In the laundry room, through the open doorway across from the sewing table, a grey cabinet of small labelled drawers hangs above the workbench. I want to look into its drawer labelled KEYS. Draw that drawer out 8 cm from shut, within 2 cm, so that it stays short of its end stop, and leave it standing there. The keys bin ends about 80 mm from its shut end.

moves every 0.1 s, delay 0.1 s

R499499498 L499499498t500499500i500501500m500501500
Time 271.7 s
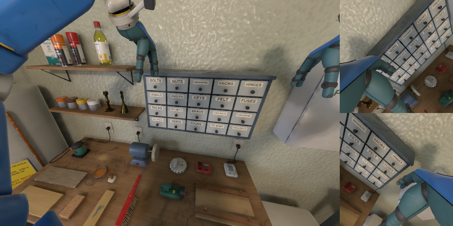C527 R599520336500600500529500596096t515488623i521606624m504606625e624518251 L484514352500600500471500404096t515512623i521394624m504394625e408508307

L502502499502500499500t500489501i500512501m500512500
L507506500506500499500i500513501
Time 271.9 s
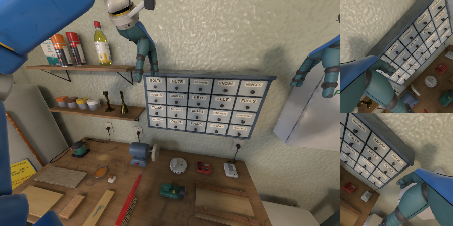C527 R598520336500600500529500596096t515488623i521606624m504606625e624518251 L485514352501600501471501404096t515509624i521398625m504397625e408509307

R500498499 L513512500510500498500t500486501i500513500m500512500
L518517500514499496500t500487500i500512500m500512500
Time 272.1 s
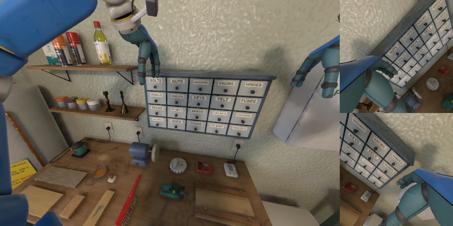C527 R599520336500600500529500596096t515488623i521606624m504606625e624518251 L487517352502600508471508404079t515501624i521408625m504406625e407510307

L522522502516499495500t500487500i500512500m500512500
L524524502518499495500t500488500i500512500m500512500
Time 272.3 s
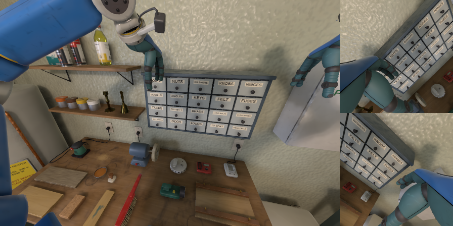C527 R599519336500600500529500596096t515488623i521606624m504606625e624518251 L492521354505598519473520406062t515492624i521416625m504414625e406511307

L524525503518499495500t500495500i500505500m500506500
L525524503518500495500t500497500i500504500m500505500
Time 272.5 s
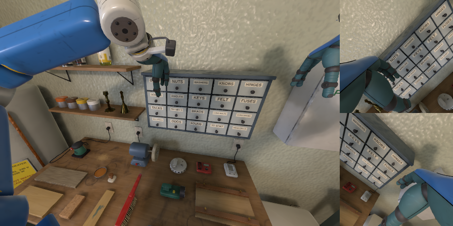C527 R599519336500600500529500596096t515488623i521606624m504606625e624518251 L498527355508594532475533409051t515487624i521422625m504419625e407513309

L525524504518500496500t500497500m500504500
L525524505518499496500t500501500i500501500m500501500
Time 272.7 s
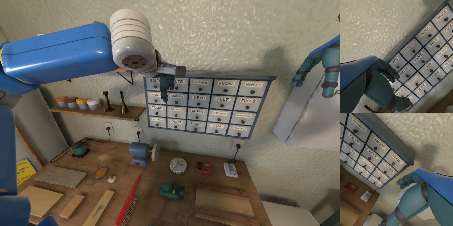C527 R599519336500600500529500596096t515488623i521606624m504606625e624518251 L503532357511589544476546414049t515486624i521423625m504421625e409514312

L524524506518499495500t500491499i500506499m500503499e518507518
L524524507519500495500t500499500i500501500m500501500
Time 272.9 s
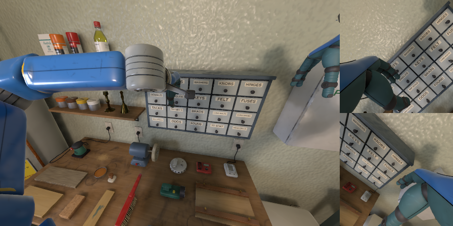C527 R599520336500600500529500596096t515488623i521606624m504606625e624518251 L508537359513582556478557421046t515485624i521424625m504422625e412516315

L524523508519500495500t500491499i500506499m500504499
L524523509518499495500t500502500i500497500m500500501
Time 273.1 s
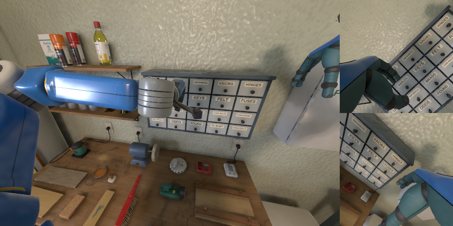C527 R599520336500600500529500596096t515488623i521606624m504606625e624518251 L514542361516573566480568430041t515481624i521426625m504424625e417518320

L524523511518499495500m500499500
L524522513519499495500i500496501e534522523
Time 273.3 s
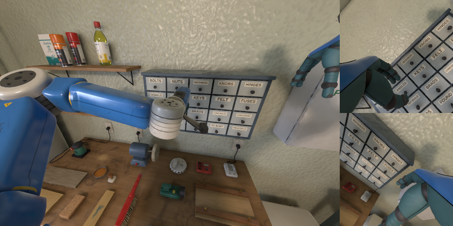C527 R599520336500600500529500596096t515488623i521606624m504606625e624518251 L519547364518564575484577439042t515481624i521425625m504424625e424523326

L523521515519499495500e534523520
L522520516519500495500e533524517
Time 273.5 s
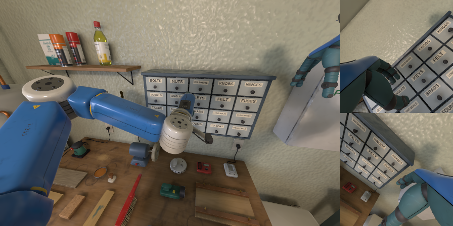C527 R599519336500600500529500596096t515488623i521606624m504606625e624518251 L524551367519552583487585450045t515483624i521423625m504423625e432527330

L521519519519500495500
L519517521519499495500
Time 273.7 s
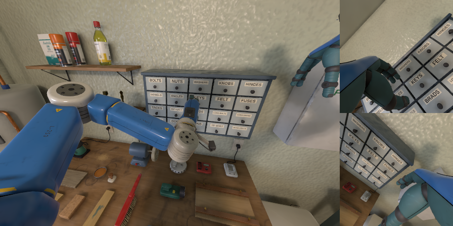C527 R599519336500600500529500596096t515488623i521606624m504606625e623518251 L529555372521540590490592462045t515483624i521423626m504423625e438533333

L518515524519499495500
L516512527518500495500e528523507
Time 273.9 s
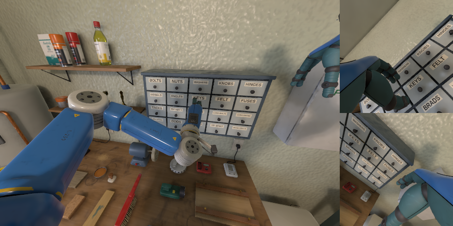C527 R599519336500600500529500596096t515488623i521606624m504606625e624518251 L533559377521526594494597475045t515483624i521423626m504423625e444539335

L512509527517500496500e524518504
L509506524515500497500
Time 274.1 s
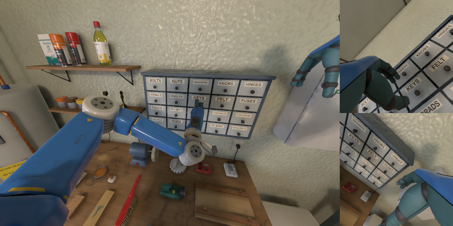C527 R599519336500600500529500596096t515488623i521606624m504606625e623518251 L536560383521513597497599487045t515483624i521423626m504423625e450542336

L505503518511499497500
L502500513508499498500
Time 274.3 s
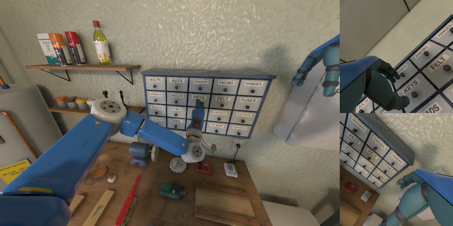C527 R599519336500600500529500596096t515488623i521606624m504606625e623517251 L538561388521504598499600496045t515483624i521423626m504423625e453546336

L500499507505500499500
hold
